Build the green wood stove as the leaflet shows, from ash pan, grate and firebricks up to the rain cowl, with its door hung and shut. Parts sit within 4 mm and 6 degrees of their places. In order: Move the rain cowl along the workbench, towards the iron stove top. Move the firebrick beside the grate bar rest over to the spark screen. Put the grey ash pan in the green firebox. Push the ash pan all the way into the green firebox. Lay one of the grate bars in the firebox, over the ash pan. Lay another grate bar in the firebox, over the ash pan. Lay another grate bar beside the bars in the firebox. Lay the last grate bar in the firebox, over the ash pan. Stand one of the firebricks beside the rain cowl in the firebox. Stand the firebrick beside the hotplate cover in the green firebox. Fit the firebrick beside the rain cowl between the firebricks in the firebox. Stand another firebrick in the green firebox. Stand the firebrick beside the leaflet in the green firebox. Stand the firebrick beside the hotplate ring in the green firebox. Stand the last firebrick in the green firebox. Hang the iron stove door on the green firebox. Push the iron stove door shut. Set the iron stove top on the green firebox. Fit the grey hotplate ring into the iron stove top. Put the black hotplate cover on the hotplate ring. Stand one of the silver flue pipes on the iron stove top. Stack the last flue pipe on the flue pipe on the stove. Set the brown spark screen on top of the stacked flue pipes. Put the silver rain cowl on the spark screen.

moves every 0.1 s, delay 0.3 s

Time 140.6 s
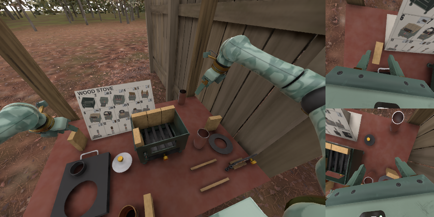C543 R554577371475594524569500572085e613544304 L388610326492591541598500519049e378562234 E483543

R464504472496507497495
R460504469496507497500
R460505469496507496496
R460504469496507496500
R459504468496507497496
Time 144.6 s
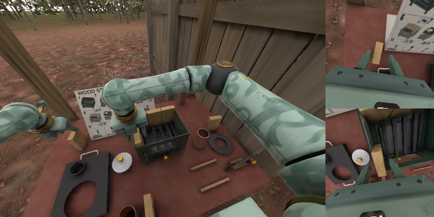C543 R477595311506600504595493531051e545536320 L388610326492591541598500519049e378562234 E483543

hold
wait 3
R500497499499500502500
R501495499498500503500
R501494499497499505500
R501496500496499506500
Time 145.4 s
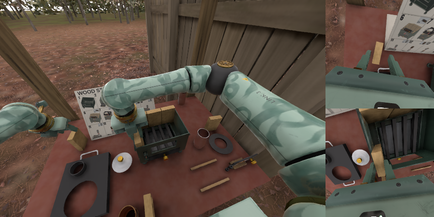C543 R477595311506600504595493531025e545535320 L388610326492591541598500519049e378562233 E483543

R501501499
R500507498
R499510498500500500500
R500509498
R500505498
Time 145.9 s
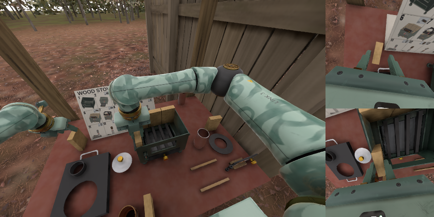C543 R477595311499600499595502532025e550538321 L388610326492591541598500519049e378562233 E483543

hold
hold
hold
R500500500500500500514 L497499503501499500500
R500499500500500500511e500504500 L495498506
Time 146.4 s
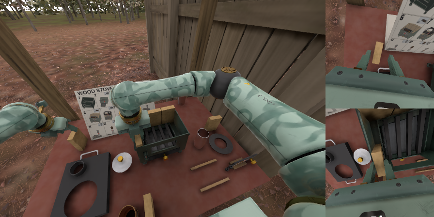C543 R477598311499600500595501532025e550540321 L388610326491591541598500519049e378562234 E483543

hold
hold
hold
R501498499 L500499500
R501488500
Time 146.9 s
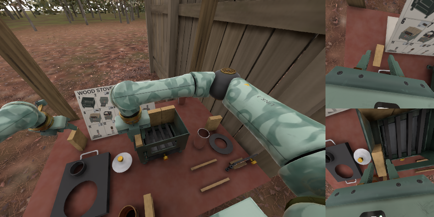C543 R477598311499600500595501532036e550541321 L386610328491591542598500520049e378562234 E483543

R505479503
R518479514502497501500
R533485525504494502500
R542489531505493503500
R543491532505492503500
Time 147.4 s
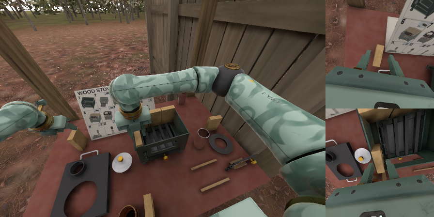C543 R479592312499600500595501532036e551538322 L386609328491590542598500520049e379562235 E483543

R542491532505492503500e548508495
R542491532504493502500e546509492
R543491533504493502500
R543492532505492503500
R543492532505492503500
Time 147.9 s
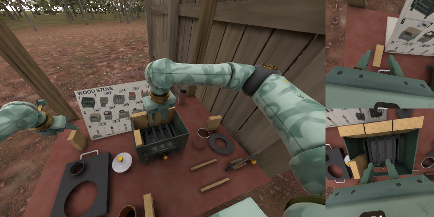C543 R501587329492599509589503545036e575538322 L386610328491590542598500520049e378562235 E483543

R542491532505493502500
R542491532505493502500
R542491532505493503500
R542491532506493503500
R543491533506493503500
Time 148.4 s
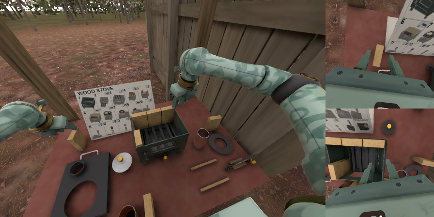C543 R523582347485598515582503558036e597541315 L386610328491590542598500520049e378562235 E483543

R542491532505493502500
R540491530505493502500
R531493524504494502500
R523494517503496501500
R511497508502498500500
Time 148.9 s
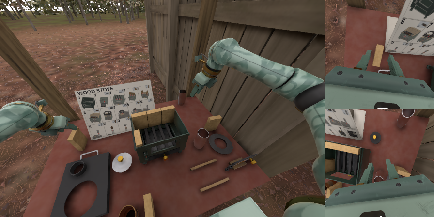C543 R546578364478595522573502568036e610543306 L386610328491590542598500520049e378562235 E483543

R504499502
hold
hold
hold
hold
hold
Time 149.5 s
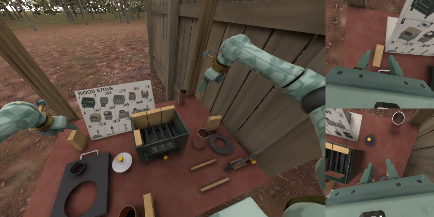C543 R554576371475594524569500572036e613543304 L386610328491590542598500520049e378562235 E483543

R499499499
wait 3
L500509499500501500500
L500519499
L500523498
L500520499
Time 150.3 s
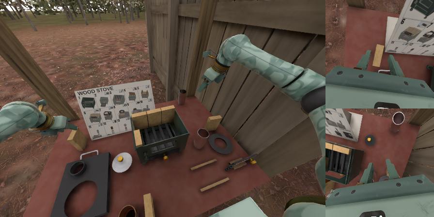C543 R554576371475594524569500572036e613543304 L386610328491590542598500520049e378562235 E483543

L500512499
hold
hold
L500499499500500500460
L500500499500500500460
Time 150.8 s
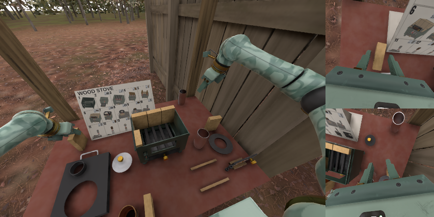C543 R554576371475594524569500572036e613543304 L386619328492590542598500519049e380566234 E483543

L500500500500500500460
L500500500500500500476
hold
hold
L500488500
L500476500
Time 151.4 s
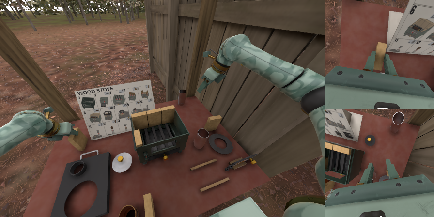C543 R554576371475594524569500572036e613543304 L386619328492590542598500519024e380566234 E483543

L503461501
L509455499
L524457500501499500500
L540465501
L549469501500498500500
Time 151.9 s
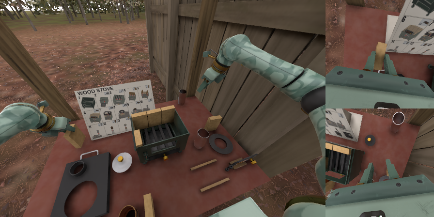C543 R554576370475594524569500572036e613543304 L387611328492591541598500519025e379563234 E483543

L551470500500498500500
L550470500501498500500
L550471500501498500500
L550471500501498500500
L551470500501498500500
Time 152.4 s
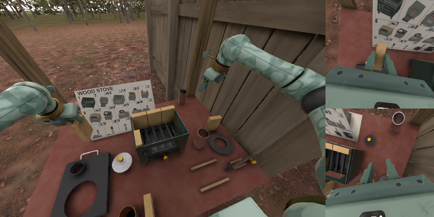C543 R554576371475594524569500572036e613543304 L408592328490591541597501523025e380557242 E483543

L551470499
L550471499500498499500
L550471499500498499500
L550471499501498500500
L550471499501498500500
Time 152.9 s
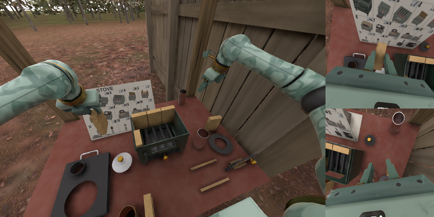C543 R554576371475594524569500572036e613543304 L434578328488591541597501526025e389547258 E483543

L549472499500498500500
L549474499500498500500
L547480499501498500500e537479518
L532496498e525495512
L515511499
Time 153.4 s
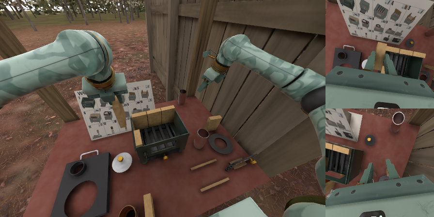C543 R554576371475594524569500572036e613543304 L460564329487591539595501531025e405531272 E483543

L504512499
hold
hold
hold
hold
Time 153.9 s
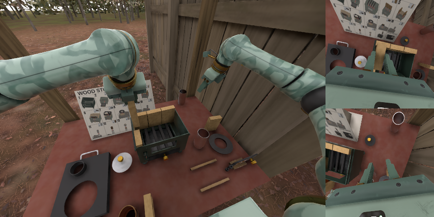C543 R554576370475594524569500572036e613543304 L472565329486591540595500532025e416528278 E483543

hold
L499498499
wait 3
L499504500
L498511501501500500500
L498516500
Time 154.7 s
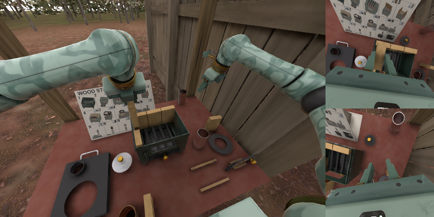C543 R554576370475594524569500572036e613543304 L472565329486591540595500532025e415528278 E483543

L499518499
L500522498
L500526498
L499531499500500501500e499525500
L498535499
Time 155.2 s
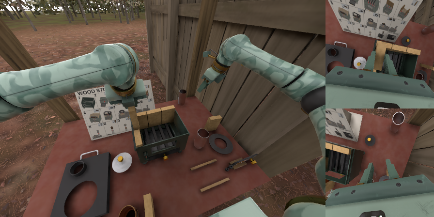C543 R554576370475594524569500572036e613543304 L471571329486590541595500532025e414533278 E483543

L499531498499500501500
L499524498
L499518498
L499516499
L499514499500500500500
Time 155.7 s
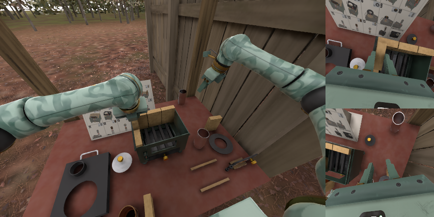C543 R554576370475594524569500572036e613543304 L471587329486590540595501532025e414545277 E483543

L499512499
L499506499
hold
hold
hold
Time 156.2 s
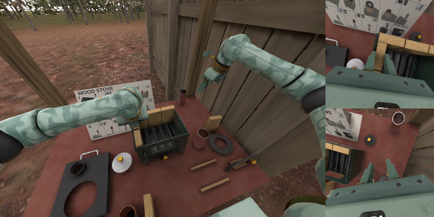C543 R554576370475594524569500572036e613543304 L471597329486591540595500532025e413551276 E483543

L499500499500500500514
L499498499500500500511
L499489498
L496479498500501500500
L481478495499505500500
L465481492498510500500e465498480
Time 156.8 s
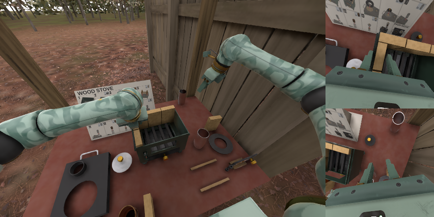C543 R554576370475594524569500572036e613543304 L470598329486591540595500532037e413551276 E483543

L454484489498512499500
L452487488498513500500
L452487488497513500500
L452487488497513500500
L451487489497513500500
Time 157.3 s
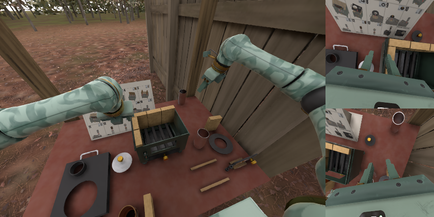C543 R554576370475594524569500572036e613543304 L458588326492591540598500520036e401548269 E483543

L451487488498513500500
L452487488498512500500
L455488489497511500500
L465490491498509500500
L476493494499507500500
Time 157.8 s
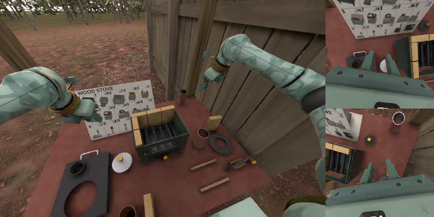C543 R554576370475594524569500572036e613543304 L432581319501593537600500496036e382548249 E483543

L487496497
hold
hold
hold
hold
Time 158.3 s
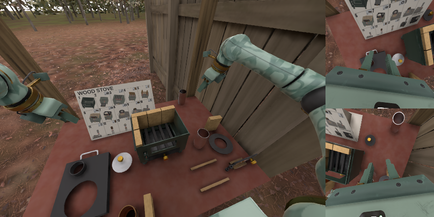C543 R554576370475594524569500572036e613543304 L416577315507594534598499481036e376546238 E483543

hold
L501500500
Le502504503
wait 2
L500499499
hold
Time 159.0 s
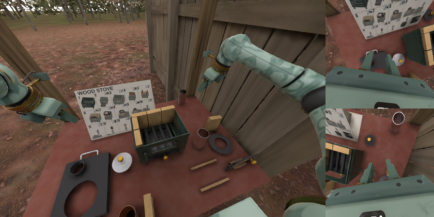C543 R554576370475594524569500572036e613543304 L416577315507594534598500481036e376547238 E483543

R500495499e500498499 L500495499e500493499
R500488499e499492498 L500488499e501484498
R501480499e498485497 L500480498e502476496
R501475499501500501500e497480497 L501474498e503472496
R500471499e497477497 L501471499e503469497
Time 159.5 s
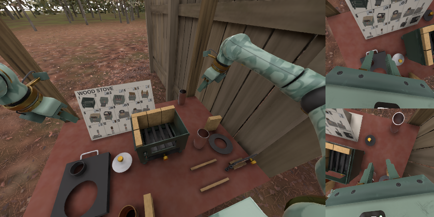C543 R553575371475594524569500572036e613544304 L416576315507594534598500481036e376547238 E483543

R500474499500500500500e496478498 L500474500e503472497
R500477499e496479498 L500477499e503475497
R500479500e497479498 L500479499e503477497
R500479500e497480498 L501479499e503478498
R500480500e497481498 L500480500e503478498
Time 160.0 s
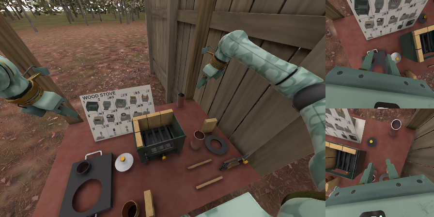C543 R552574375474594524569500572036e610545308 L414575320507594534598500481036e376544241 E483543

R500481500e497481498 L500481500e503478498
R499481499e497481498 L500481500e503479498
R500479499e497480498 L500480500e503478498
R500480500e497479498 L500480500e503477498
R500484500e497481498 L500484500e503479498
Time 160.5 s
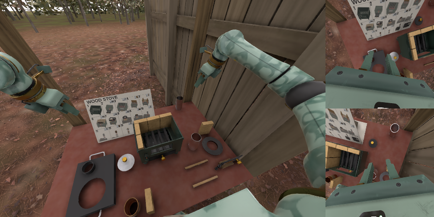C543 R551574379474594524569500572036e607545310 L413575323507594534598500481036e377543244 E483543

R500491500e498488499 L500491500e502486498
R500497500500500500500
hold
hold
L500499499
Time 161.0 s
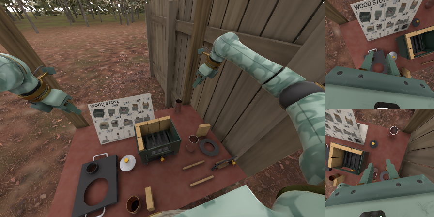C543 R550576382474594524569500572036e604546312 L412577327507594534598499481036e377543246 E483543

hold
R502504498500498499500 L500499499
R506515497499494498500
R512529494498488496504 L500499500
R517541491498483494500
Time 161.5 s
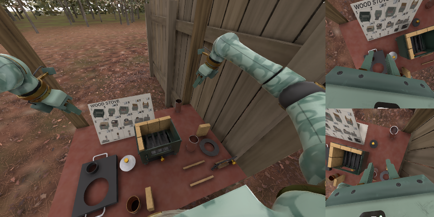C543 R550576382474594524569500572036e605546312 L412577326507594534598500481036e377542246 E483543

R520549490498480493505
R522552490498479492500
R522552490498478492500
R521551489498478492500
R521551489498479492504
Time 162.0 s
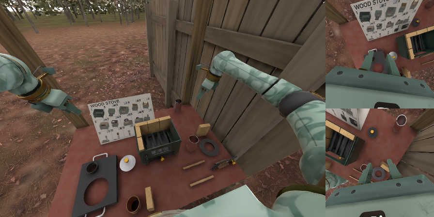C543 R558596378479597514547497588042e607552309 L412577326507594534598500481036e377542245 E483543

R522552490498479492500
R522551490498479492503
R522550490498479492500
R519545491499481493500
R515535494499485495500
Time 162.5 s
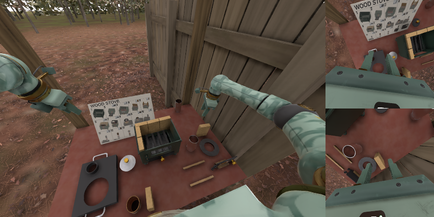C543 R570625373490599504508497600049e607562306 L412577326507594534598500481036e377542245 E483543

R510522496500490497500
R505509498500496498500
hold
hold
hold
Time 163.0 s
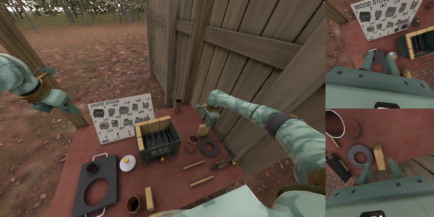C543 R577643370498600500481500598049e604570305 L412577326507594534598500481036e377542245 E483543

hold
R502509500
R503519500501501500500
R502523500
R502520500
R501512500
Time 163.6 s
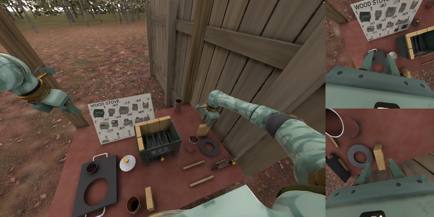C543 R578645370499600500481500598049e604571305 L412577326507594534598500481036e377542246 E483543

hold
hold
R500499499500500500460
R500500499500500500460
R500500500500500500465
